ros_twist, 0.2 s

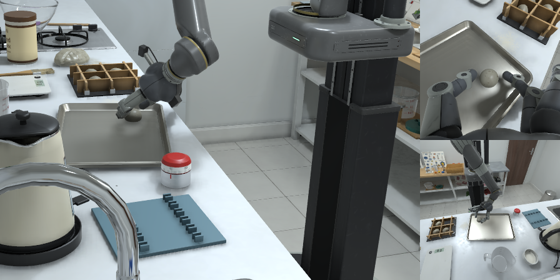R 527 -68 37, 33 -65 -68, -87 -49 4, 55, tips 0 -40 176, 30 125 157, 0 38 178, -30 125 157. Camera 1006 1550 643, -36 -85 -38, -93 38 4

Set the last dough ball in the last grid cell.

twist: {linear: {x: -0.001, y: 0.000, z: -0.039}, angular: {x: 0.00, y: 0.00, z: 0.00}}
gripper: {position: 0.054}
thumb: {thumb_x: 0.000, thumb_y: 0.000, thumb_z: 0.000}
index: {index_x: 0.000, index_y: 0.000, index_z: 0.000}
middle: {middle_x: 0.000, middle_y: 0.000, middle_z: 0.000}
ring: {ring_x: 0.000, ring_y: 0.000, ring_z: 0.000}
